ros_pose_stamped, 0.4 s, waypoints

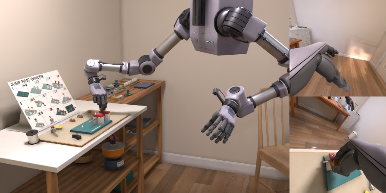R 500 -382 96, -1 0 -100, -22 98 0, 19, tips 15 28 124, 22 61 126, 5 63 126, -11 40 66, -27 38 59. L 243 364 164, 72 -6 -69, -24 -95 -17, 96, tips 15 12 123, 26 -105 124, 5 -106 125, -16 -106 122, -40 -102 103. Base. Camera 855 1495 619, -30 -92 -24, -95 31 -2
right_pose: {position: {x: 0.4997, y: -0.3821, z: 0.0960}, orientation: {x: 0.109, y: -0.994, z: -0.002, w: 0.004}}
right_gripper: {position: 0.0190}
right_thumb: {thumb_x: 0.0147, thumb_y: 0.0279, thumb_z: 0.1242}
right_index: {index_x: 0.0217, index_y: 0.0611, index_z: 0.1255}
right_middle: {middle_x: 0.0050, middle_y: 0.0627, middle_z: 0.1255}
right_ring: {ring_x: -0.0113, ring_y: 0.0400, ring_z: 0.0656}
right_little: {little_x: -0.0270, little_y: 0.0376, little_z: 0.0595}
left_pose: {position: {x: 0.2431, y: 0.3639, z: 0.1644}, orientation: {x: -0.907, y: 0.147, z: -0.394, w: 0.032}}
left_gripper: {position: 0.0960}
left_thumb: {thumb_x: 0.0150, thumb_y: 0.0120, thumb_z: 0.1231}
left_index: {index_x: 0.0259, index_y: -0.1054, index_z: 0.1244}
left_middle: {middle_x: 0.0050, middle_y: -0.1062, middle_z: 0.1253}
left_ring: {ring_x: -0.0161, ring_y: -0.1064, ring_z: 0.1217}
left_little: {little_x: -0.0397, little_y: -0.1020, little_z: 0.1032}
base: {forward: 0.0000, left: 0.0000, turn_left: 0.000}

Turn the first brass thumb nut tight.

right_pose: {position: {x: 0.4998, y: -0.3816, z: 0.0951}, orientation: {x: -0.289, y: -0.957, z: 0.003, w: 0.005}}
right_gripper: {position: 0.0017}
right_thumb: {thumb_x: 0.0170, thumb_y: 0.0488, thumb_z: 0.1177}
right_index: {index_x: 0.0207, index_y: 0.0497, index_z: 0.1212}
right_middle: {middle_x: 0.0050, middle_y: 0.0518, middle_z: 0.1205}
right_ring: {ring_x: -0.0114, ring_y: 0.0400, ring_z: 0.0603}
right_little: {little_x: -0.0271, little_y: 0.0376, little_z: 0.0554}
left_pose: {position: {x: 0.2430, y: 0.3636, z: 0.1643}, orientation: {x: -0.907, y: 0.147, z: -0.394, w: 0.032}}
base: {forward: 0.0011, left: 0.0003, turn_left: 0.000}
